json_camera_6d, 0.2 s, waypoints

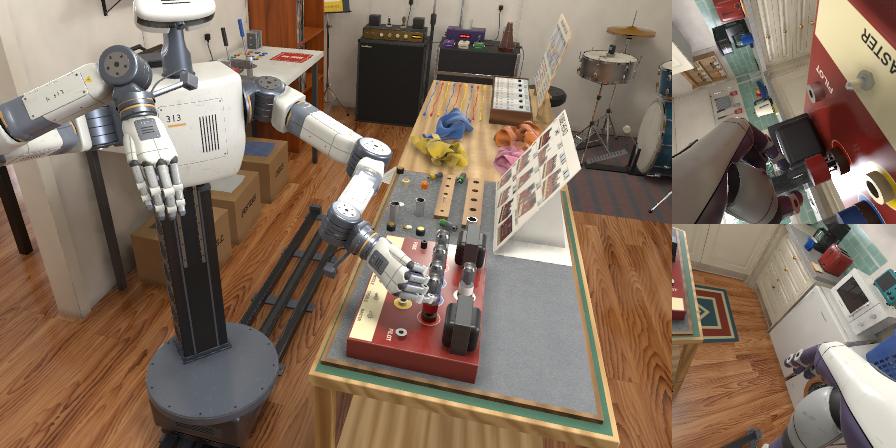R -295 -50 954, -2 86 51, 50 45 -74, 96, tips 15 -12 123, 21 106 124, 4 106 125, -13 107 122, -28 104 102. L 185 130 1067, 90 33 29, -9 -52 85, 14, tips 15 -27 124, 15 -67 125, 7 -45 63, -10 -43 56, -22 -42 51. Base. Camera 788, 2 -86 -51
{"right": {"position": [-0.295, -0.050, 0.954], "rotation": [0.865, -0.245, 0.438, 0.502, 0.451, -0.738], "gripper": 0.096, "thumb": [0.015, -0.012, 0.123], "index": [0.021, 0.106, 0.124], "middle": [0.004, 0.106, 0.125], "ring": [-0.013, 0.107, 0.122], "little": [-0.028, 0.104, 0.102]}, "left": {"position": [0.185, 0.130, 1.067], "rotation": [-0.435, 0.786, 0.438, -0.086, -0.521, 0.849], "gripper": 0.014, "thumb": [0.015, -0.027, 0.124], "index": [0.015, -0.067, 0.125], "middle": [0.007, -0.045, 0.063], "ring": [-0.010, -0.043, 0.056], "little": [-0.022, -0.042, 0.051]}, "base": [0.000, 0.000, 0.000]}

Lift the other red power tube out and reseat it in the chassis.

{"right": {"position": [-0.295, -0.050, 0.954], "rotation": [0.865, -0.246, 0.438, 0.502, 0.451, -0.738], "gripper": 0.096, "thumb": [0.015, -0.012, 0.123], "index": [0.021, 0.106, 0.124], "middle": [0.004, 0.106, 0.125], "ring": [-0.013, 0.107, 0.122], "little": [-0.028, 0.104, 0.102]}, "left": {"position": [0.184, 0.132, 1.068], "rotation": [-0.436, 0.786, 0.439, -0.086, -0.521, 0.849], "gripper": 0.000, "thumb": [0.016, -0.038, 0.121], "index": [0.017, -0.056, 0.123], "middle": [0.007, -0.045, 0.063], "ring": [-0.010, -0.043, 0.056], "little": [-0.022, -0.042, 0.051]}, "base": [0.000, 0.000, 0.000]}
